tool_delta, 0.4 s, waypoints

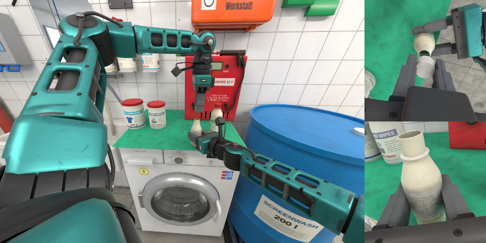R 57 282 452, -46 17 87, 89 0 46, 44. L 65 159 445, 0 100 0, 2 0 -100, 26. Camera 339, 0 44 90, 100 0 0

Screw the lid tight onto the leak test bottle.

R500500500500500500492 L496499515500500500474
